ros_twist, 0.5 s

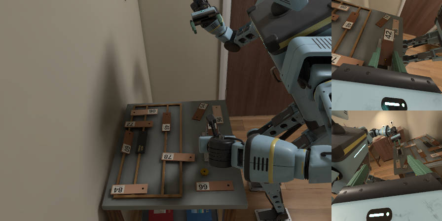R 370 -215 271, -14 98 -15, 98 11 -19, 110. L 387 313 84, 0 -83 -55, -100 0 0, 35. Base. Camera 467 990 754, 9 -78 -62, -100 -5 -9

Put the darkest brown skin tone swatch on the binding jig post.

right_twist: {linear: {x: 0.000, y: 0.000, z: 0.000}, angular: {x: 0.00, y: 0.00, z: 0.00}}
right_gripper: {position: 0.110}
left_twist: {linear: {x: -0.001, y: 0.000, z: -0.025}, angular: {x: 0.09, y: 0.02, z: 0.00}}
left_gripper: {position: 0.000}
cmd_vel: {linear: {x: 0.000, y: 0.000}, angular: {z: 0.000}}
